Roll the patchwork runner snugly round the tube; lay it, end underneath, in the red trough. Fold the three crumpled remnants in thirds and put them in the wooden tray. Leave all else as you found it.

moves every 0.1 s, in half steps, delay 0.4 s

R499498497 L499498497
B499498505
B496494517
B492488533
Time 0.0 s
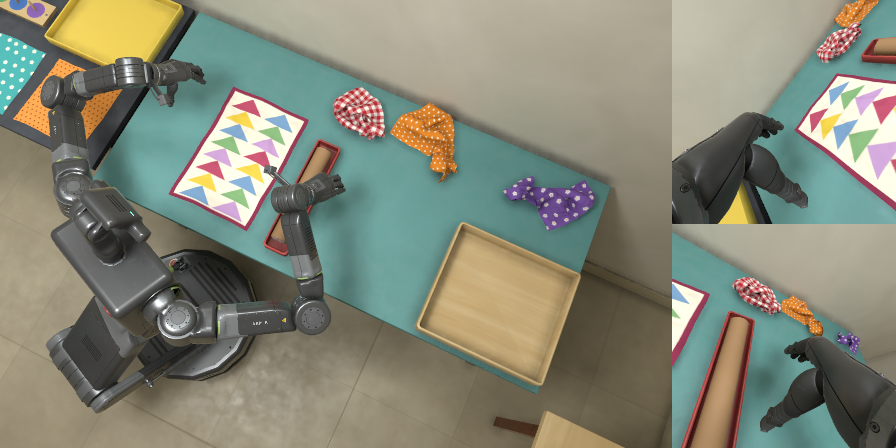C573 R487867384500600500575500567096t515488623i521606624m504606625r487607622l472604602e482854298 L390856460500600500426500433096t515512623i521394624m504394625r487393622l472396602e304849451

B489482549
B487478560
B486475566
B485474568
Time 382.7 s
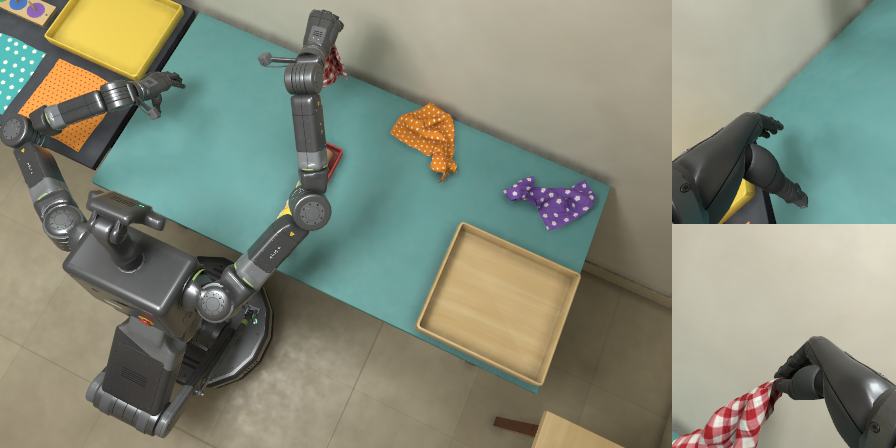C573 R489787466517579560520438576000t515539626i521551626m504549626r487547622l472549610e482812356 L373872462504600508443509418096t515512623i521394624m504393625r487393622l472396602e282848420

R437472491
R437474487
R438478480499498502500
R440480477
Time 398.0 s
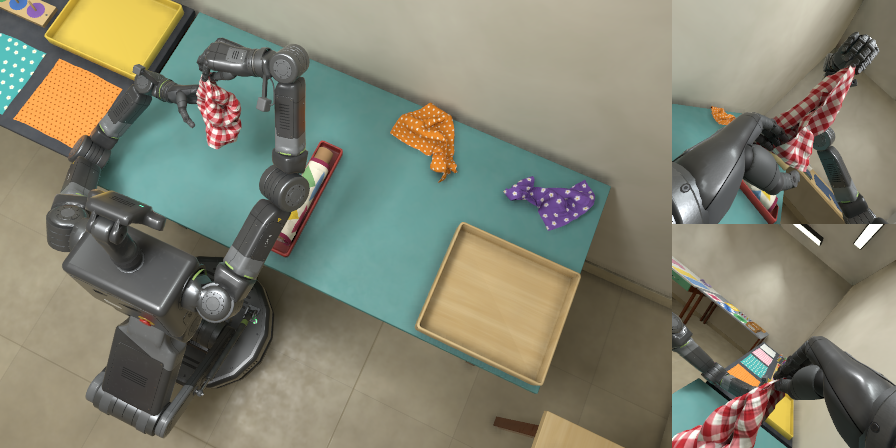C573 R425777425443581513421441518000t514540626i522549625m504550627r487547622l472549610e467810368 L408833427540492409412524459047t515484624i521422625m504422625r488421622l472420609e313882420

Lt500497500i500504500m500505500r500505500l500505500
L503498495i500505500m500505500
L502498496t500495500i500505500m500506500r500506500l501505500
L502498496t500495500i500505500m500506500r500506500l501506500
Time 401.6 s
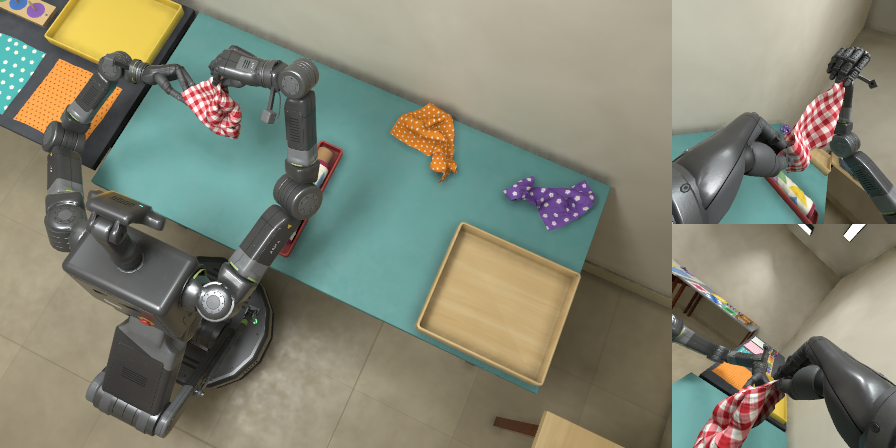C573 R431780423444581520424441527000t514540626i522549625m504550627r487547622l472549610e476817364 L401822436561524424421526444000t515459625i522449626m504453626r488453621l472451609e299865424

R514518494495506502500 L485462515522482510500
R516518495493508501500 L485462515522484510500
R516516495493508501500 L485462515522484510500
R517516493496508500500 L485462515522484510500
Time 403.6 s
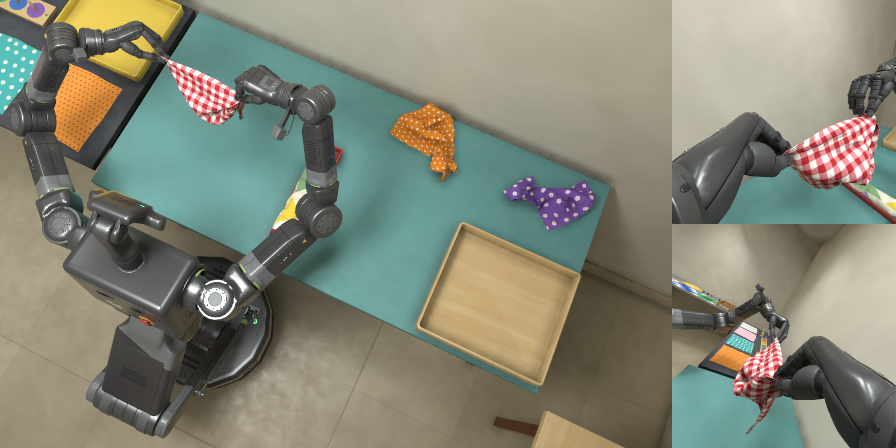C573 R442793420446582518433445550000t514540626i522550626m504550627r487547622l472549610e488829356 L390798451569570480438542433000t515459625i522448626m504453625r488453621l472451609e294835426

hold
hold
hold
hold
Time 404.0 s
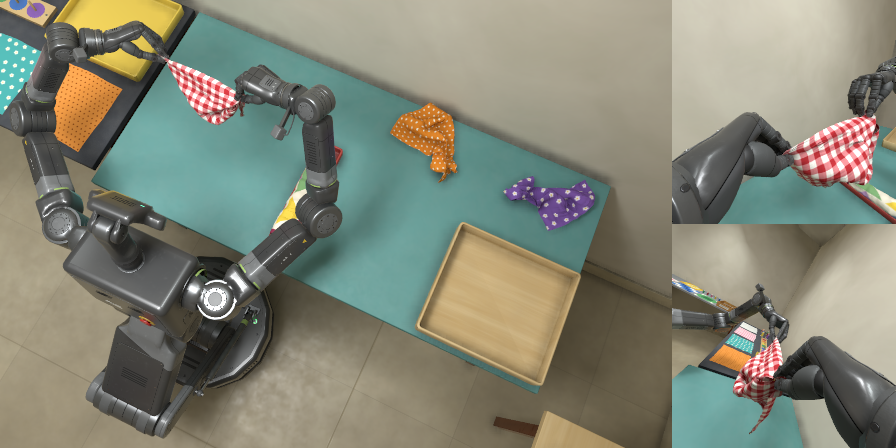C573 R442793420446582518433445550000t514540626i522550626m504550627r487547622l472549610e488829356 L390798451569570480438542433000t515459625i522448626m504453625r488453621l472451609e294835426

hold
hold
hold
hold
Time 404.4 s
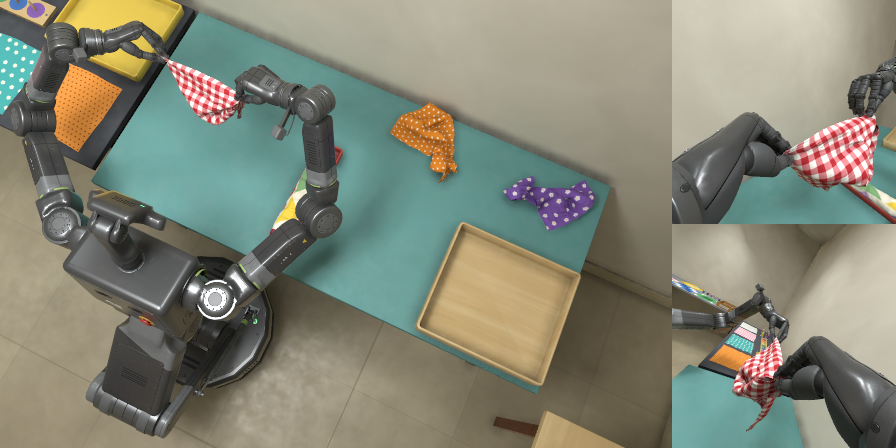C573 R442793420446582518433445550000t514540626i522550626m504550627r487547622l472549610e488829356 L390798451569570480438542433000t515459625i522448626m504453625r488453621l472451609e294835426

R499500497 L498490499504496502500
R496504500498502499500 L500482500507492504500
R491508504 L502470501512488507500
R486512509496504500500 L505464503516484509500e510460498
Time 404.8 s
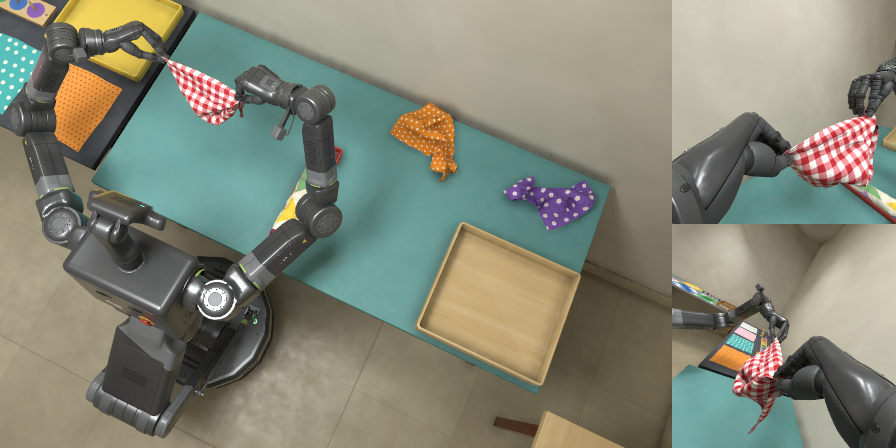C573 R442793420446582518433445550000t514540626i522550626m504550627r487547622l472549610e488829356 L390798451569570480438542433000t515459625i522448626m504453625r488453621l472451609e294835426

R484514512 L507458504519482510500
R484514512496504500500 L508458502519480510500
R483514511496504500500 L506462501519480510500
R483516511497504501500 L508462502519480510500
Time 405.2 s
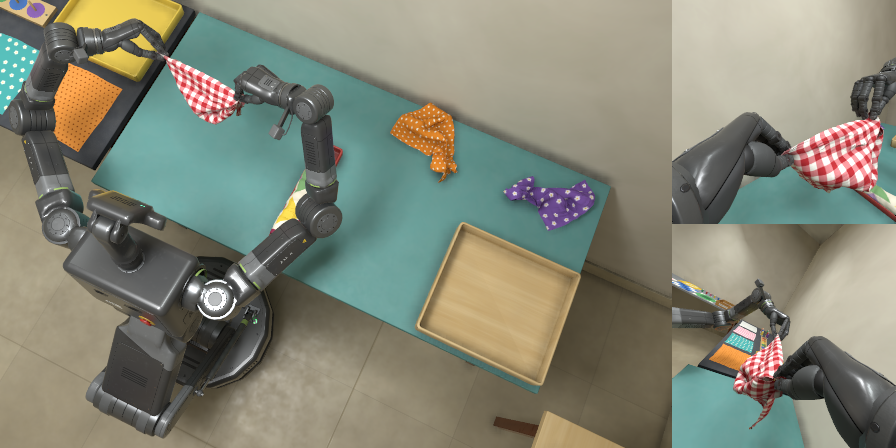C573 R441794421447583518434446551000t514540626i522550626m504550627r487547622l472549610e488830357 L390796452568572486440543432000t515459625i522449626m504453625r488453621l472451609e294832426

R483516511497504501500 L508460502519482510500
R483514511497504501500 L508460502519482510500
R483514511496504500500 L508460502520482509500
R484514509496504500500 L506462501520480509500
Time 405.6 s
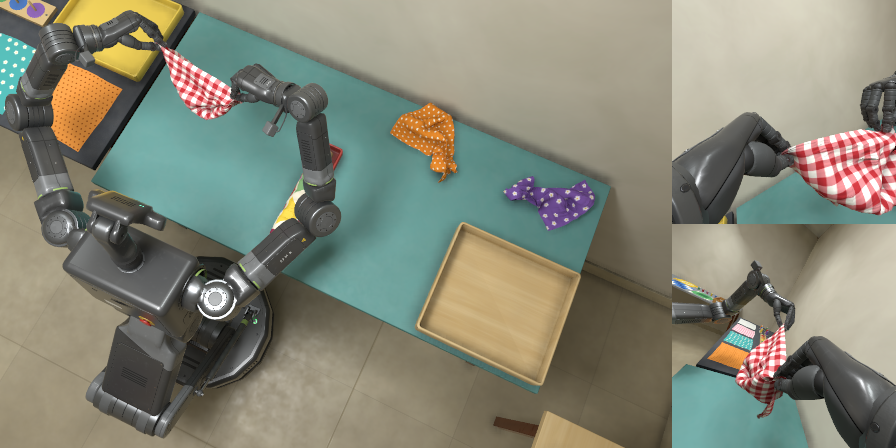C573 R438798424447583517435448555000t514540626i522550626m504550627r487547622l472549610e487831358 L391788454563578504446548431000t515459625i522449626m504453625r488453621l472451609e297823426

R485512510497504501500 L505466503518482509500
R486510509497504501500 L506470501516484509500
R490508506 L506476501512488507500
R494506503498502499500 L504482500509492505500
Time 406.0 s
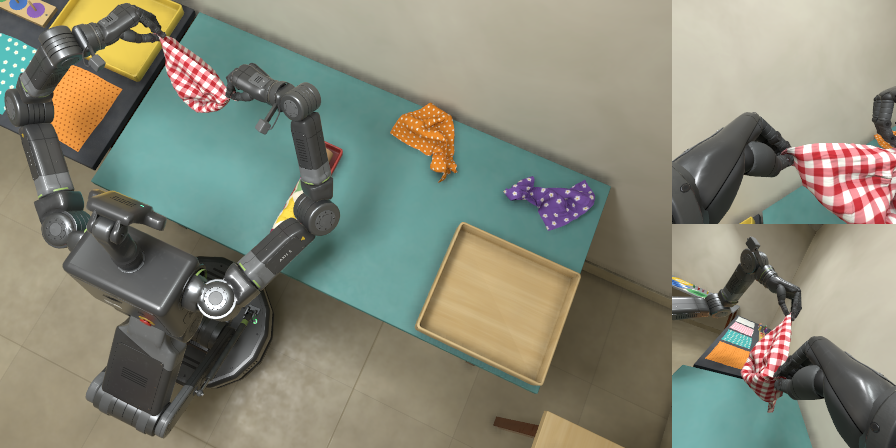C573 R434801427447583516437449558000t514540626i522550626m504550627r487547622l472549610e486833359 L392781456556580522451553431000t515459625i522449626m504453625r488453621l472451609e302815425

R496502500 L501490498
L499494497
hold
hold
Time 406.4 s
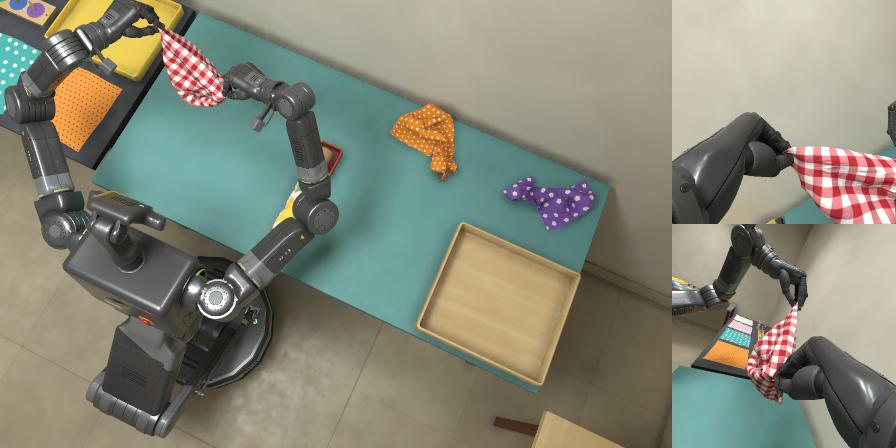C573 R432804429447584516438450561000t514540626i522550626m504550627r487547622l472549610e485834360 L393775457548580537456558432000t515459625i522449626m504453625r488453621l472451609e306809424

L499498497
hold
hold
hold
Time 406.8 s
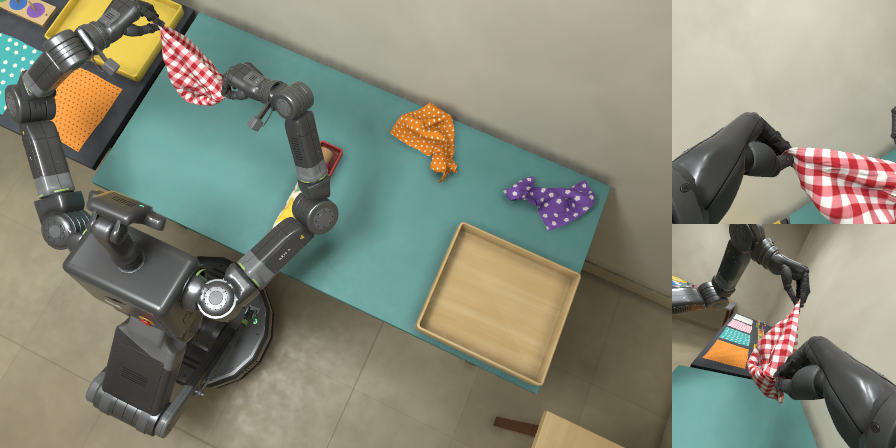C573 R431804429448584516438450561000t514540626i522550626m504550627r487547622l472549610e485834360 L393774457546580539456559432000t515459625i522449626m504453625r488453621l472451609e306808423

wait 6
R501498498t502511496i498495498m500497498r500502500l500503500
Rt501503498i499502500m500503499r500507500l500506500
Rt501497499i499506500m500507499r501507499l499509500
Rt501496499i500506499m500507499r500508500l500508500
Ri500505499m500505500
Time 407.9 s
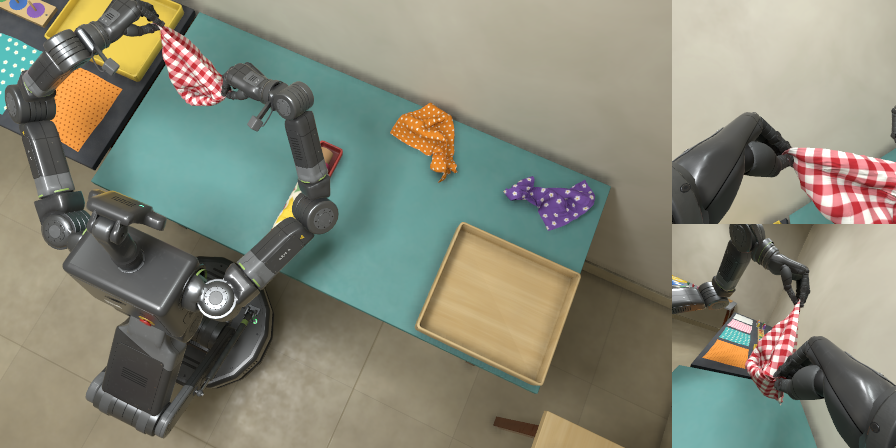C573 R431804429448584516438450561000t514540626i522550626m504550627r487547622l472549610e485834360 L393774458546580539456559432000t515459625i522449626m504453625r488453621l472451609e306808423

Ri500503500
Ri500501500
Rt500497500i500503500m500503500r500504500l500504500
R502498496t500495500i500505500m500505500r500506500l500506500
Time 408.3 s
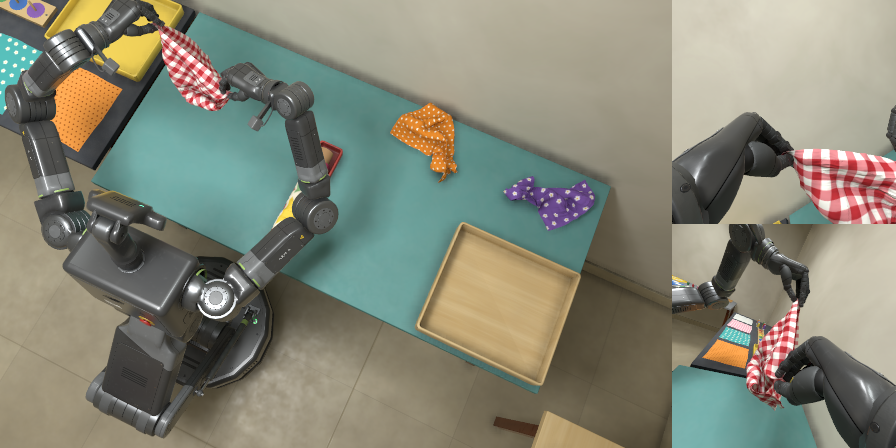C573 R431804429448584516438450561004t515537624i521556625m504556625r488556621l472558609e485834360 L393774458546580539456559432000t515459625i522449626m504453625r488453621l472451609e306808423

R502500496t500497500i500503500m500503500r500503500l500503500
R505500496t500493500i500506500m500507500r500506500l500506500
R505500496t500497500i500502500m500503500r500503500l500503500
R511500492496502503500t500493500i500507500m500507500r500507500l500507500
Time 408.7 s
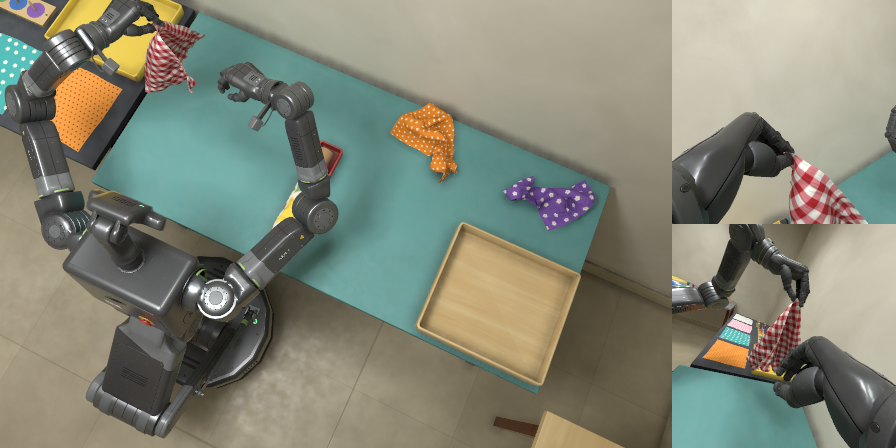C573 R431804429448584516438450561010t515535624i521559625m504559625r487560622l472562610e485834360 L393774458546580539456559432000t515459625i522449626m504453625r488453621l472451609e306808423

R516500491493506505500t500497500i500503500m500502500r500503500l500503500
R527502487485510510500t500493500i500507500m500507500r500507500l500507500e518504480
R535504482479516514500t500497500i500502500m500502500r500502500l500502500
R540508481473518517500t500493500i500507500m500507500r500507500l500507500
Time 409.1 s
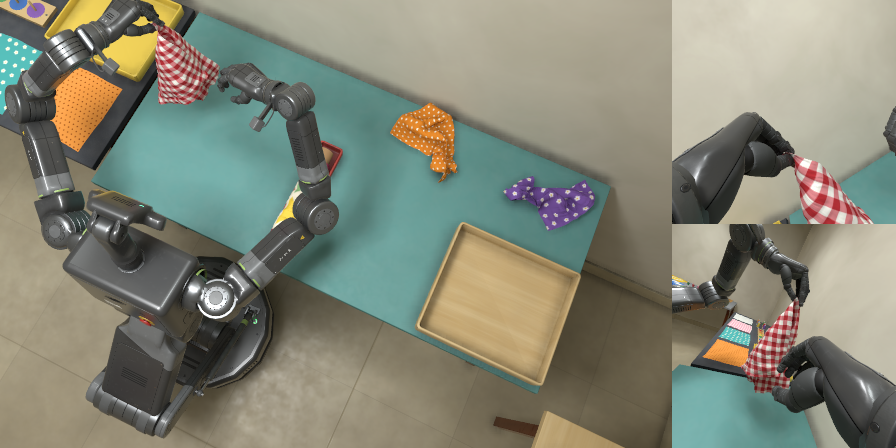C573 R432805429448584516438450561021t515529624i521565625m504565625r487566622l472567610e486835360 L393774458546580539456559432000t515459625i522449626m504453625r488453621l472451609e306808423

R543510480472518519500t500497500i500502500m500502500r500502500l500502500
R536512483473518520500t501493500i500507500m500507500r500507500l500507500
R528516486474520518500t501494500i500506500m500506500
R516522491478520520500r500505500l500505499
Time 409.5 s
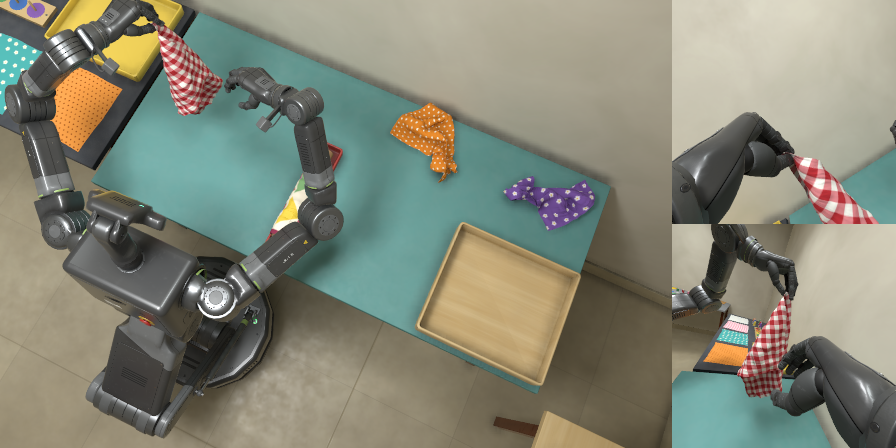C573 R438805426443581511447454571033t514523624i521571625m504571625r487571622l472573610e489835356 L393774458546580539456559432000t515459625i522449626m504453625r488453621l472451609e306808423

R507530495481520524500t500498500
R498534499483520527500
R495536502483520527500
R492536502484520525500
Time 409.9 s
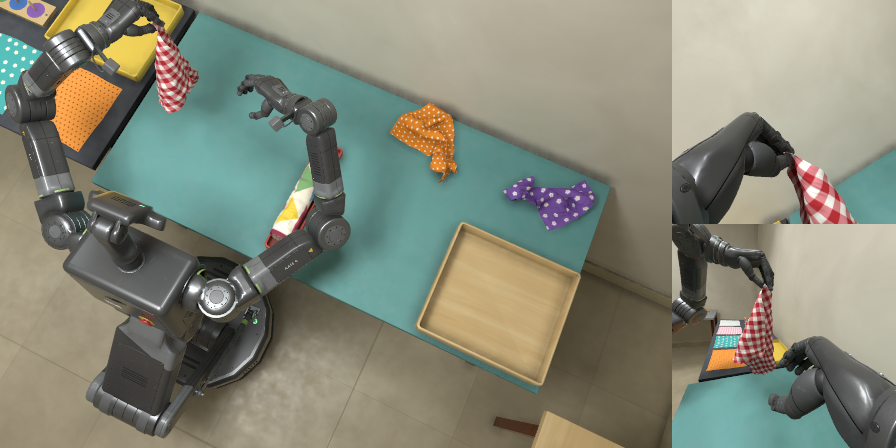C573 R444808423433575504463462585048t515516624i521578625m504579625r487579622l472581610e493839350 L393774458546580539456559432000t515459625i522449626m504453625r488453621l472451609e306808423

R490536502484520525500
R488538501483522527500e513534464
R490538502483522527500e514530462
R490536502484520525500
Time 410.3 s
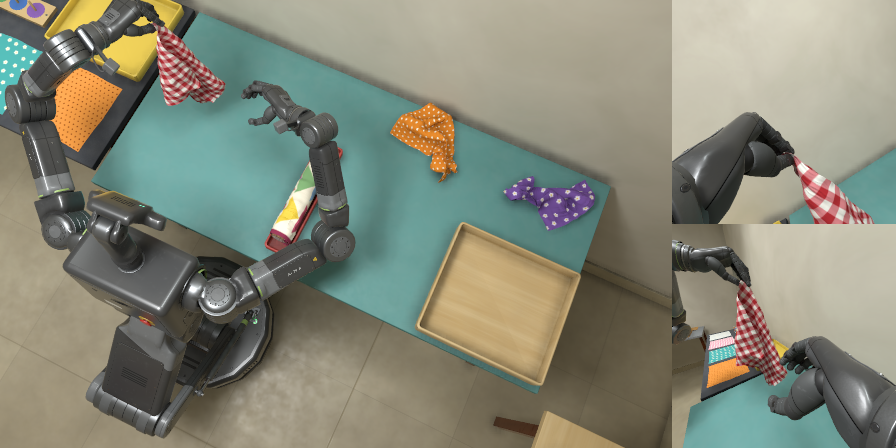C573 R444815424422562506482468593050t515514624i521579625m504580625r487580622l472582609e497847345 L393774457546580539456559432000t515459625i522449626m504453625r488453621l472451609e306808423

R490538502484520525500
R490536502483520527500
R487538502483520527500
R488534501485520524500
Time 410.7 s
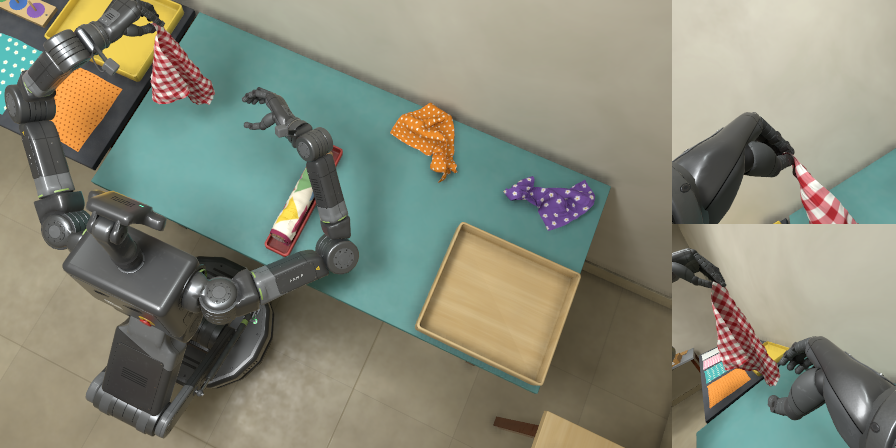C573 R441822425413548512501478597050t515514624i521579625m504580625r487580622l472582609e499854337 L393774457546580539456559432000t515459625i522449626m504453625r488453621l472451609e306808423

R491528500487516520500
R494522499490512515500
R494516499492508511500
hold
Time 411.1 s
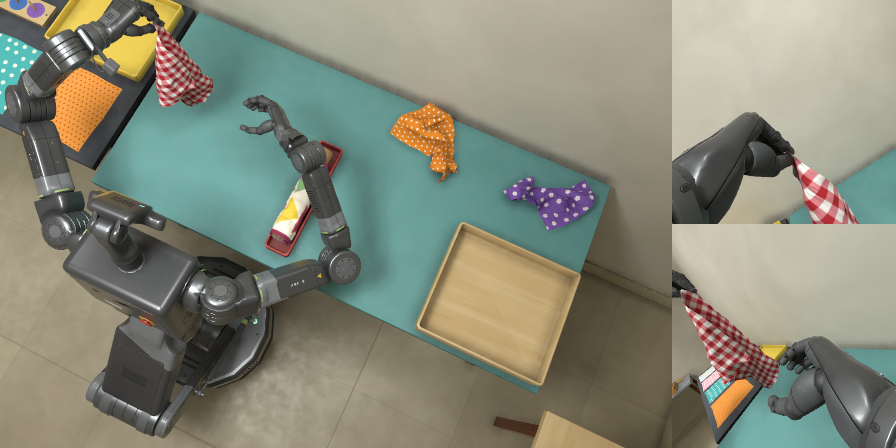C573 R439829426408533519517491598050t515514624i521579625m504580625r487580622l472582609e501859331 L393774457546580539456559432000t515459625i522449626m504453625r488453621l472451609e306808423

R498500499499502502500
R498498499
hold
hold
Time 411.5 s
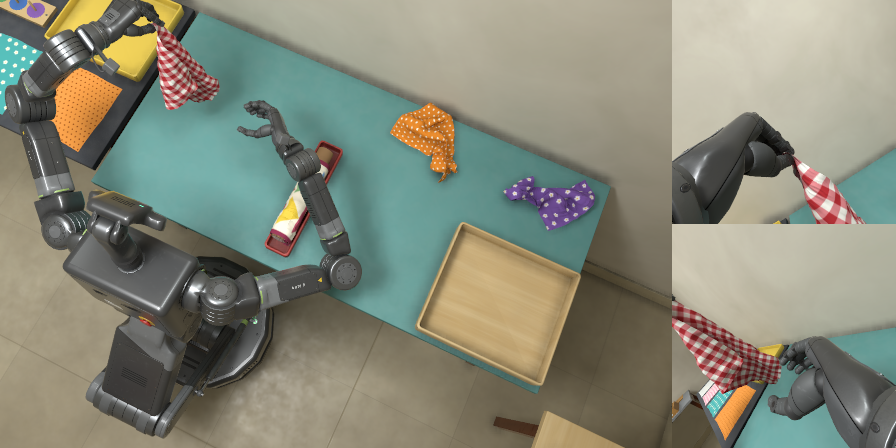C573 R438833426407526525525500597050t515514624i521579625m504580625r487580622l472582609e502862327 L393774457546580539456559432000t515459625i522449626m504453625r488453621l472451609e306808423

hold
hold
hold
hold
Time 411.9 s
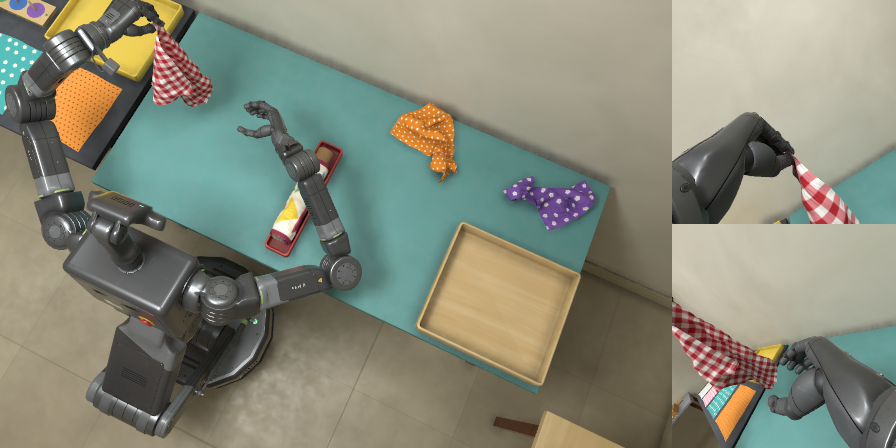C573 R438834426407525525526500597050t515514624i521579625m504580625r487580622l472582609e502862327 L393774457546580539456559432000t515459625i522449626m504453625r488453621l472451609e306808423

R497498501
hold
hold
hold
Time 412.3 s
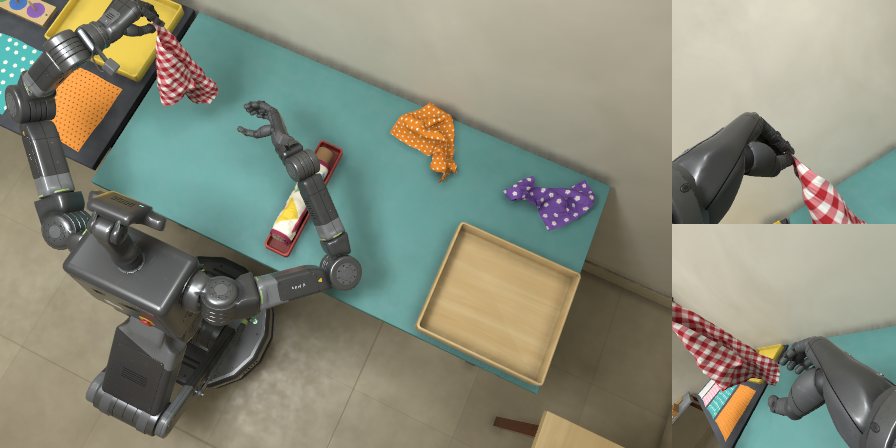C573 R438834426407525525526500597050t515514624i521579625m504580625r487580622l472582609e502862327 L393774457546580539456559432000t515459625i522449626m504453625r488453621l472451609e306808423

hold
hold
hold
hold
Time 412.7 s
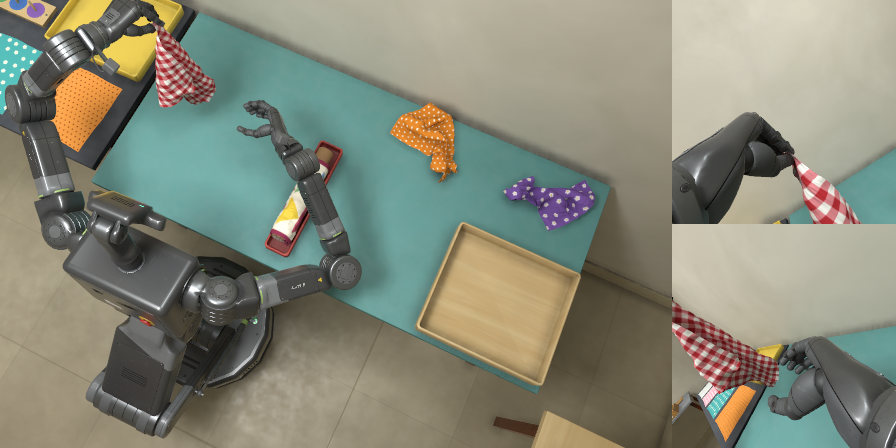C573 R438834427407525525526500597050t515514624i521579625m504580625r487580622l472582609e502862327 L393774457546580539456559432000t515459625i522449626m504453625r488453621l472451609e306808423

hold
hold
hold
hold
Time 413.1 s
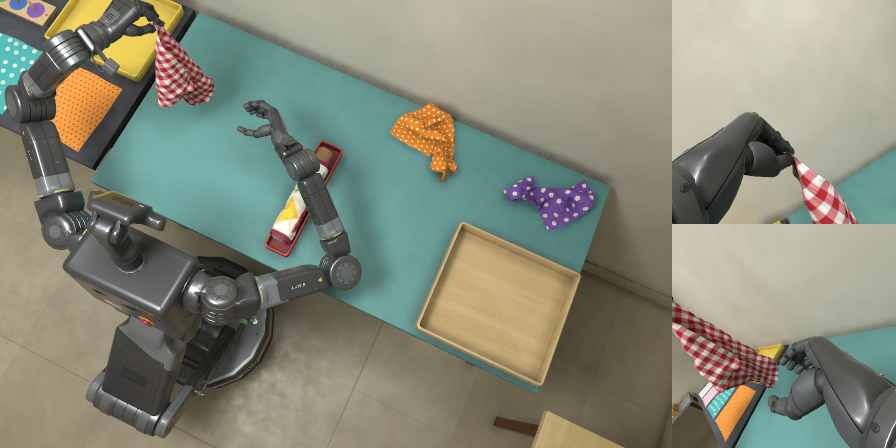C573 R438834427407525525526500597050t515514624i521579625m504580625r487580622l472582609e502862327 L393774457546580539456559432000t515459625i522449626m504453625r488453621l472451609e306808423

hold
hold
hold
hold
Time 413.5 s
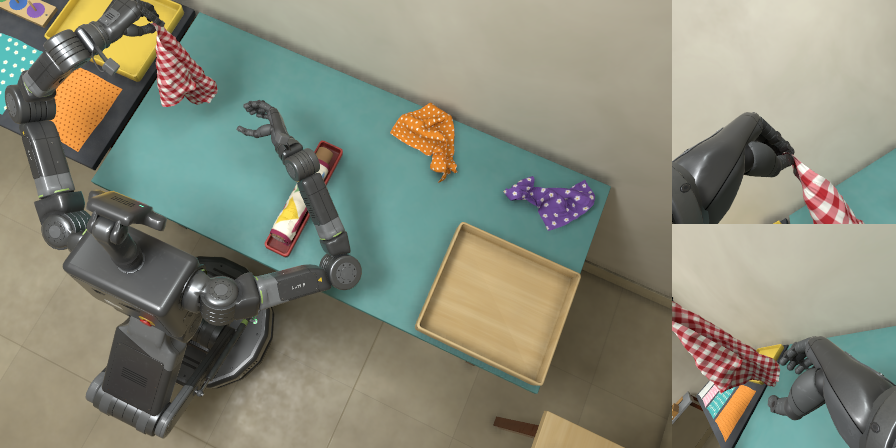C573 R438834427407525525526500597050t515514624i521579625m504580625r487580622l472582609e502862327 L393774457546580539456559432000t515459625i522449626m504453625r488453621l472451609e306808423

hold
hold
hold
hold
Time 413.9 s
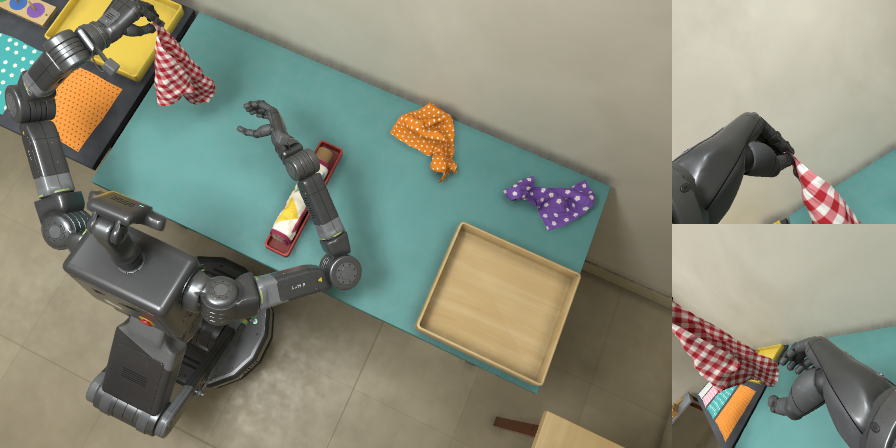C573 R438834427407525525526500597050t515514624i521579625m504580625r487580622l472582609e502862327 L393774457546580539456559432000t515459625i522449626m504453625r488453621l472451609e306808423

hold
hold
hold
hold
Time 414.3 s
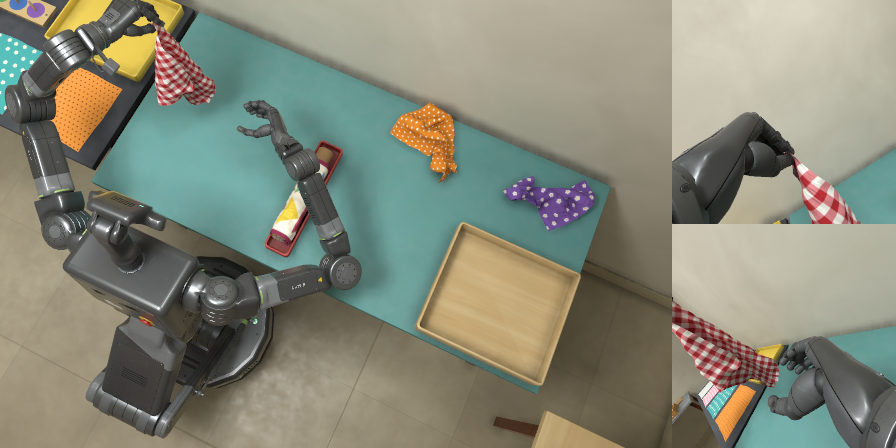C573 R438834427407526525526500597050t515514624i521579625m504580625r487580622l472582609e502862327 L393774457546580539456559432000t515459625i522449626m504453625r488453621l472451609e306808423

hold
hold
hold
hold
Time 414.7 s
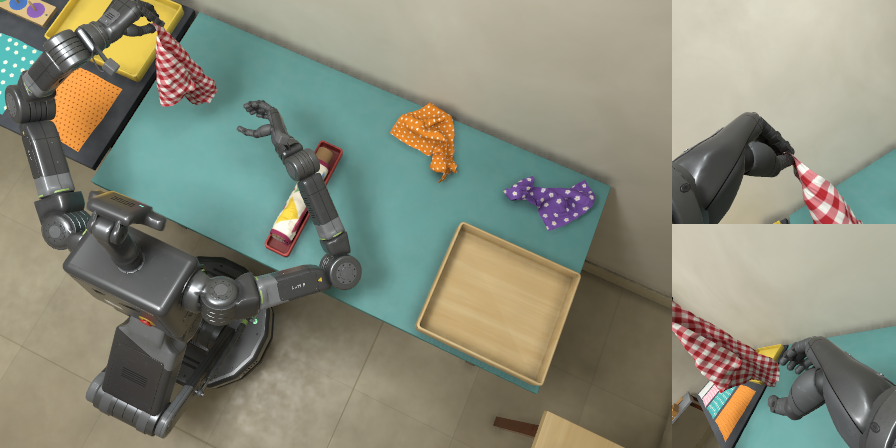C573 R438834427407525525526500597050t515514624i521579625m504580625r487580622l472582609e502862327 L393774457546580539456559432000t515459625i522449626m504453625r488453621l472451609e306808423

hold
hold
hold
hold
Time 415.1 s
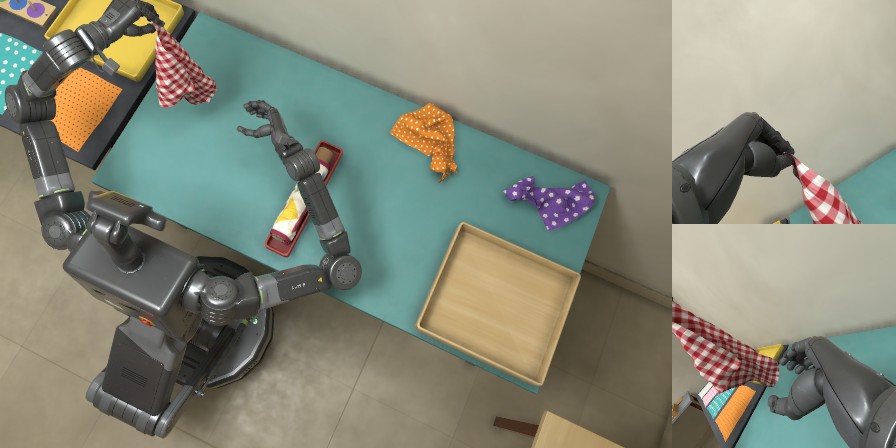C573 R438834427407525525526500597050t515514624i521579625m504580625r487580622l472582609e502862327 L393774457546580539456559432000t515459625i522449626m504453625r488453621l472451609e306808423

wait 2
R493496505499494502500m500499500l500499500
R486492513498488504500i500499500r500499500
R477488522499478506500
R471486528501472507500i500500501
R467486532501468507500t500501500i500499500
R466484534500468509500i500499500r500499500l500499500
R466484534500468509500t500505500i500497500m500498500
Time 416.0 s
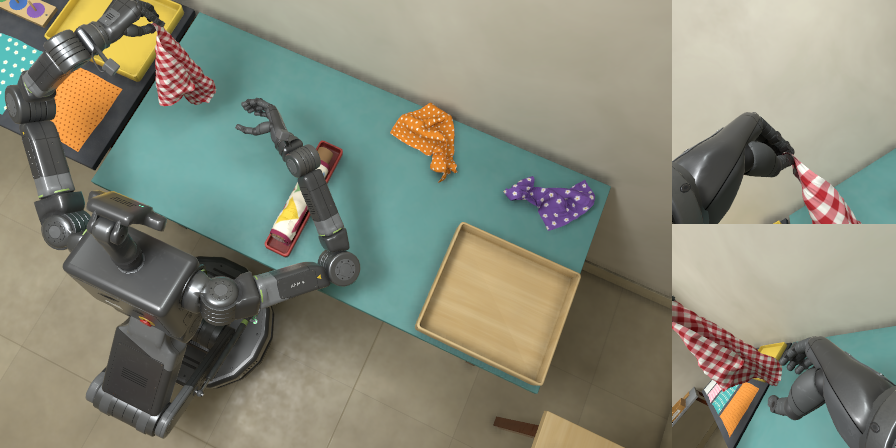C573 R436833428405524520521501598050t515514624i521579625m504579625r487580622l472581609e501862330 L393774457546580539456559432000t515459625i522449626m504453625r488453621l472451609e306808423

R467486532500468509500t500501500i500499500r500499500
R467486532498468508500t500504500i500498500
R468486530498470508500t500499500i499500500r500499500l500499500
R467484532501470507500i499500500
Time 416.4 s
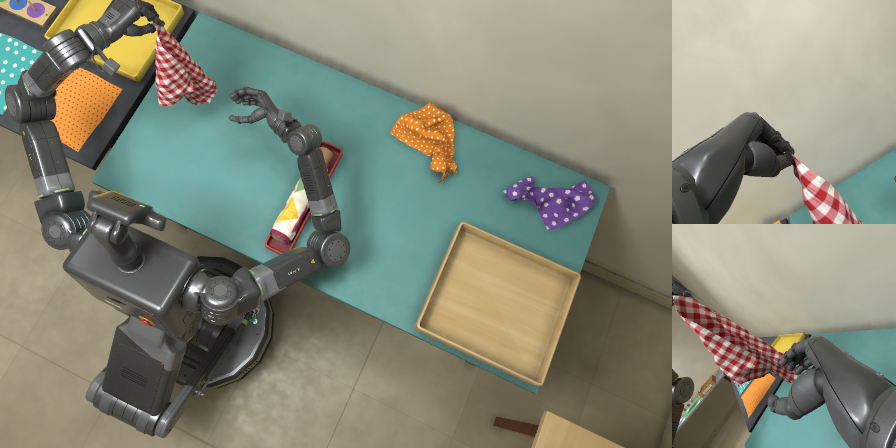C573 R430830434402519499499502600048t515515624i521578625m504579625r487579622l472581609e494864344 L393774458546580539456559432000t515459625i522449626m504453625r488453621l472451609e306808423

R467486532501470507500t500499500i500500499
R469486529501470507500i501500500
R473488524499474506500
R481490519499480506500
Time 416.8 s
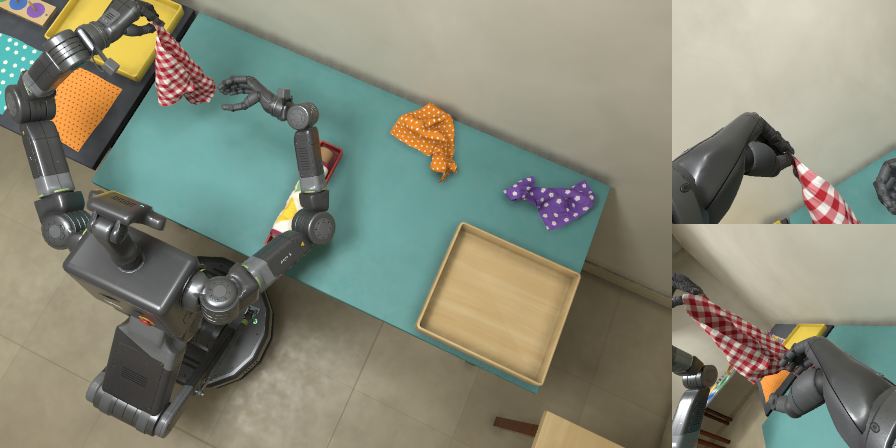C573 R424828440404513477477502597044t515518624i521576625m504577625r487578622l472580609e483862358 L393774458546580539456559432000t515459625i522449626m504453625r488453621l472451609e306808423

R487492511500488504500
R494496503499494502500
R498496499500498500500
hold
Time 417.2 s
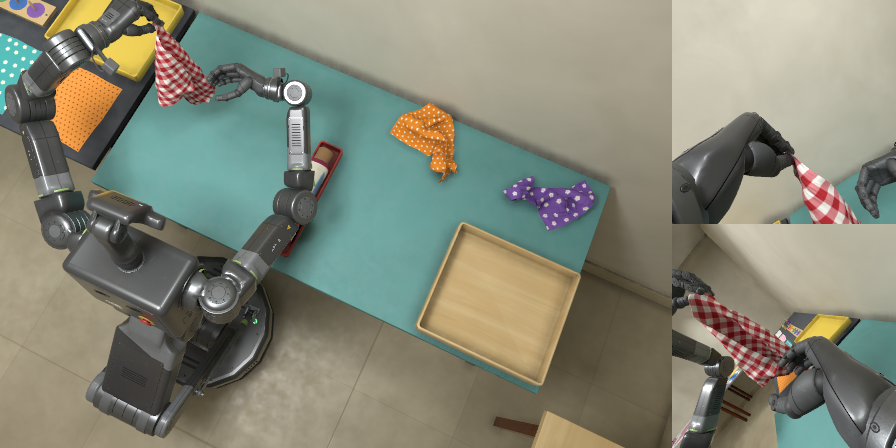C573 R418825445409508459458500591045t515517624i521577625m504577625r487578622l472580609e471855371 L393774458546580539456559432000t515459625i522449626m504453625r488453621l472451609e306808423

hold
hold
hold
hold
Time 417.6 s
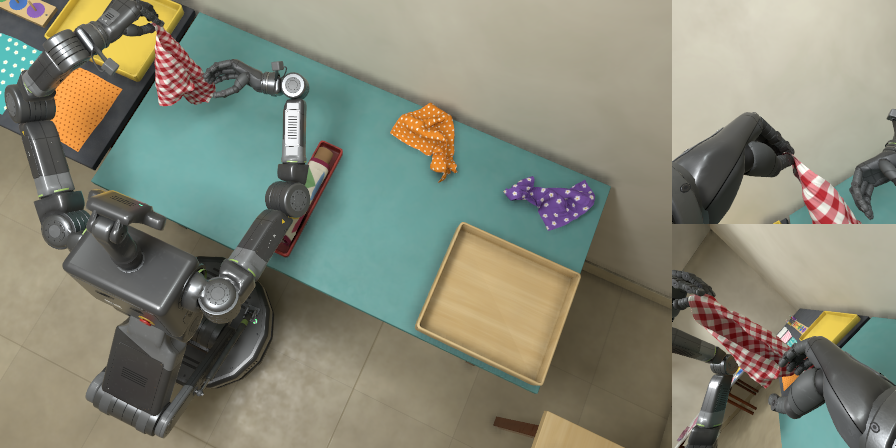C573 R417825447411507455455500589045t515517624i521577625m504577625r487578622l472580609e466852374 L393774458546580539456559432000t515459625i522449626m504453625r488453621l472451609e306808423

R503498495
hold
R503498495
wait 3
R495498497
R487498500500498500500
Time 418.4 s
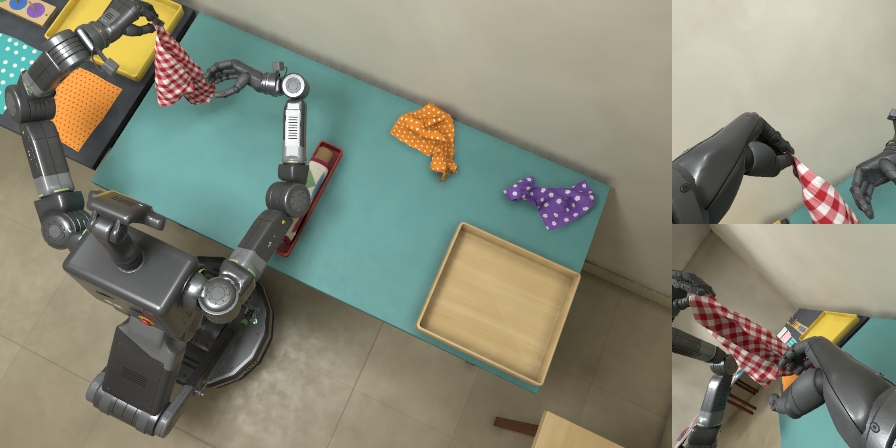C573 R417825446411507455455500589045t515517624i521577625m504577625r487578622l472580609e466852374 L393774458546580539456559432000t515459625i522449626m504453625r488453621l472451609e306808423

R478498504500496500500
R474498506500494500500
R472498505500494500500
R470498505r500498500l500498500
R471498503502496501500m500499500r500499500l500499500
R475498500r500498500l500499500
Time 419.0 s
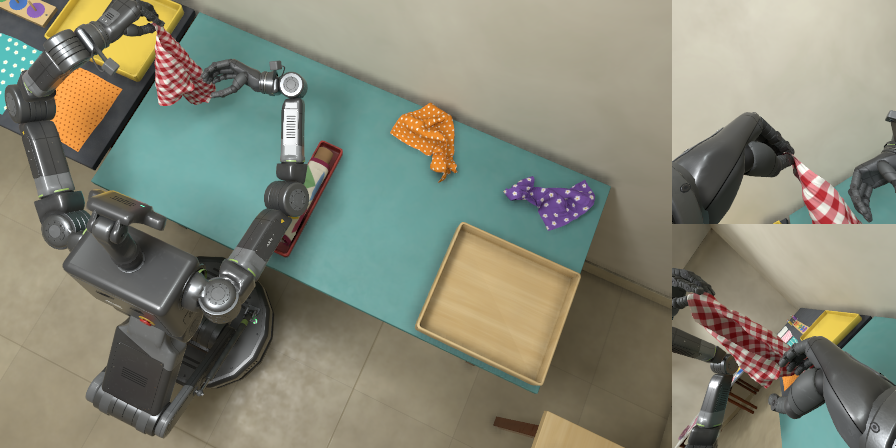C573 R415825447412507454454500589045t515517624i521577625m504577625r487578622l472580609e465851375 L393774458546580539456559432000t515459625i522449626m504453625r488453621l472451609e306808423

R478498495t500505500i500497500m500499500r500494500l500494500
R480498491t500501500i500499500r500500499l500499500e504504497
R482498491
R485496490r500503500
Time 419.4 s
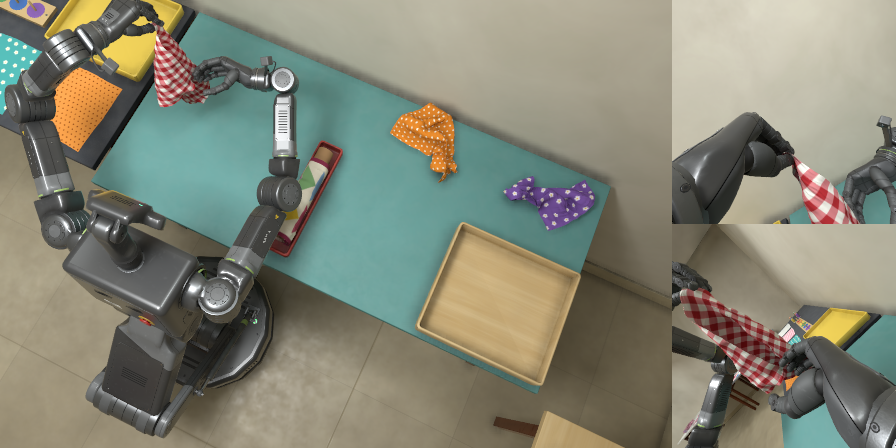C573 R409825448413507451451500587045t515517624i521577625m504577625r487577622l472579609e460850378 L393774458546580539456559432000t515459625i522449626m504453625r488453621l472451609e306808423

R487498491
R491498495
hold
hold
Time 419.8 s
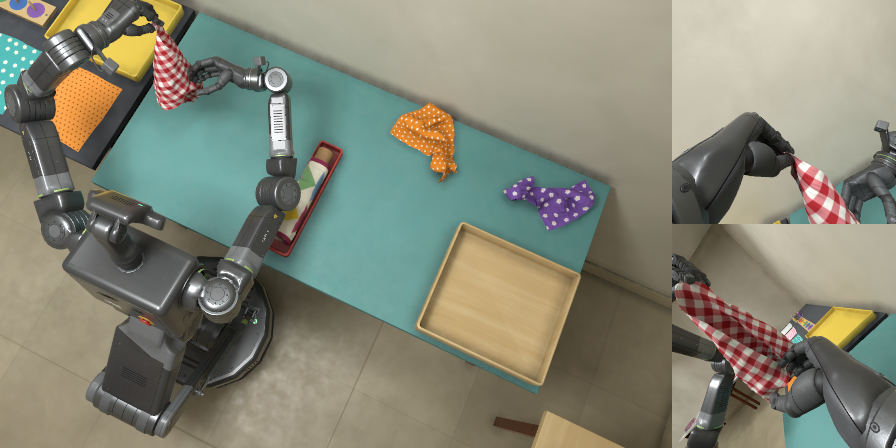C573 R405825448414507450450500587042t515519624i521575625m504576625r487575621l472577609e460850377 L393774458546580539456559432000t515459625i522449626m504453625r488453621l472451609e306808423

R500498496
hold
hold
hold
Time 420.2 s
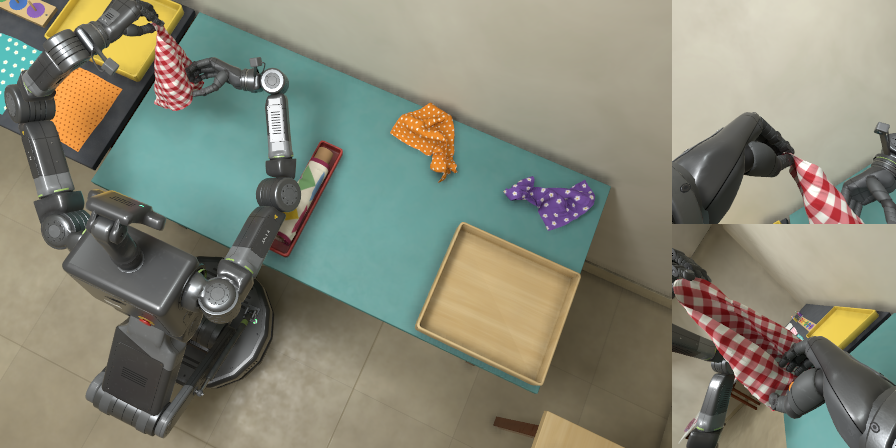C573 R403825447414507450450500587043t515518624i521575625m504576625r487576622l472577609e460851377 L393774458546580539456559432000t515459625i522449626m504453625r488453621l472451609e306808423

hold
hold
hold
hold
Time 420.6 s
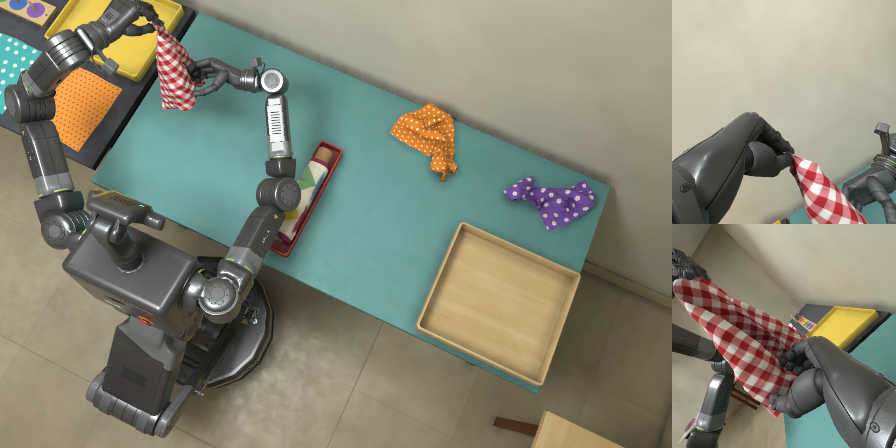C573 R402825447414507450450500587043t515518624i521575625m504576625r487576622l472577609e460852377 L393774458546580539456559432000t515459625i522449626m504453625r488453621l472451609e306808423

hold
hold
hold
hold
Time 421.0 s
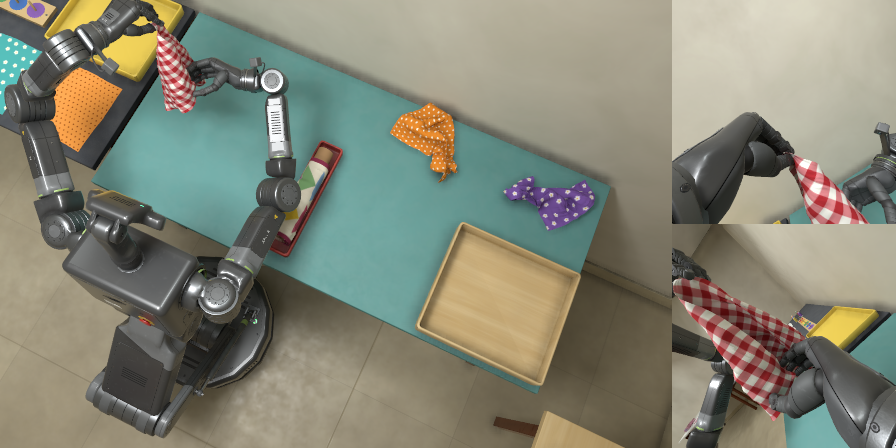C573 R402825447414507450450500587043t515518624i521575625m504576625r487576622l472577609e460852377 L393774458546580539456559432000t515459625i522449626m504453625r488453621l472451609e306808423

hold
hold
hold
hold
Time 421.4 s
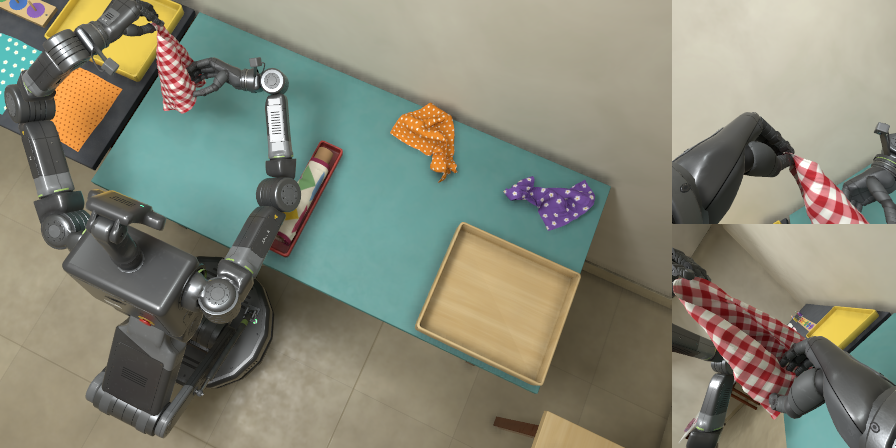C573 R402825447414507450450500587043t515518624i521575625m504576625r487576622l472577609e460852377 L393774458546580539456559432000t515459625i522449626m504453625r488453621l472451609e306808423

hold
hold
hold
hold
hold
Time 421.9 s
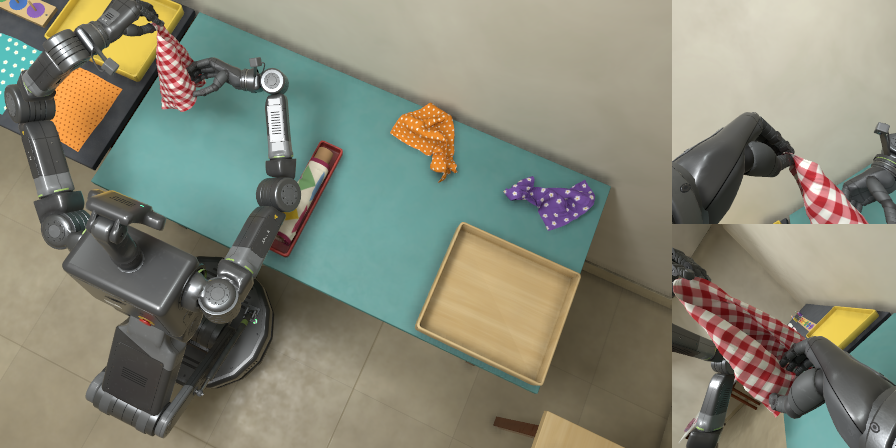C573 R402825447414507450450500587043t515518624i521575625m504576625r487576622l472577609e460852377 L393774458546580539456559432000t515459625i522449626m504453625r488453621l472451609e306808423

hold
Ri500499500m500499500r500499500l500498500
Rt500505500i500495500m500495500r500495500l500495500
Rt500508500i500492500m500492500r500492500l500493500
R500498496t500510500i500495500m500495500r500495500l500494500
Rt500505500i500493500m500493500r500493500l501494500
Rt500507500l501495500
R500498496498500499500t500503500i500494500m500495500r500495500l500495500
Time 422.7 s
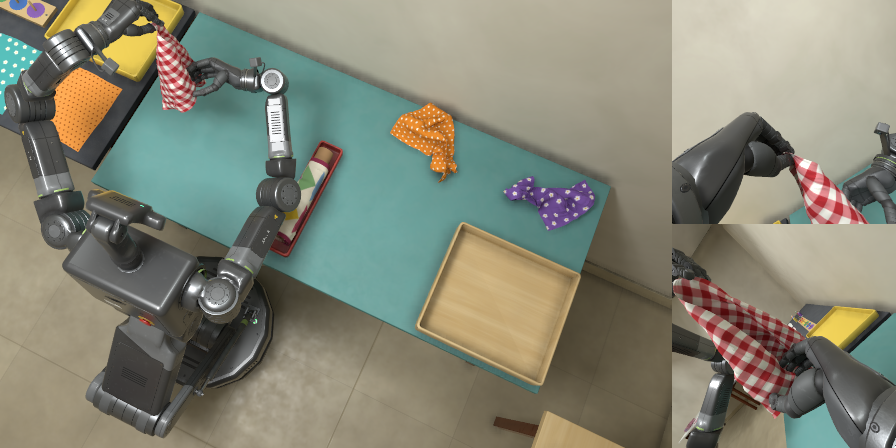C573 R402825447414507450450500587040t515519624i521574625m504574625r487575622l472575609e460852377 L393774458546580539456559432000t515459625i522449626m504453625r488453621l472451609e306808423

Rt500503500i500494500m500494500r500494500l500496500
Rt500503500i500494500r500494500l500496500
Rt500504500i500494500m500494500r500494500l500496500
Rt500504500i500494500m500494500r500494500l500496500
